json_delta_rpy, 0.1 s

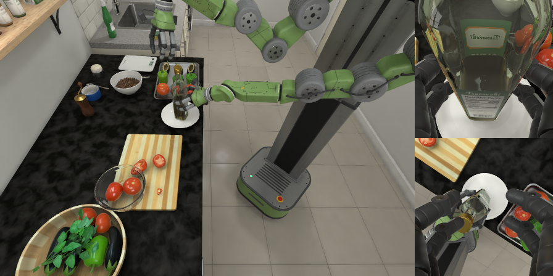R 510 -539 355, 26 4 -97, -18 -98 -9, 50, tips 18 -33 147, 18 33 146, -18 33 146, -18 -33 146. L 478 -490 126, 40 -80 -45, -89 -45 0, 54, tips 18 35 146, 18 -35 146, -18 -35 146, -18 36 146. Camera 940 115 791, -46 -41 -79, -70 71 4

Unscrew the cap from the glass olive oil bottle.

{"right": {"position": {"x": -1.9, "y": 5.4, "z": -2.8}, "rotation": {"roll": 0.0, "pitch": 2.3, "yaw": -4.2}, "grip": 0.41}, "left": {"grip": 0.31}}
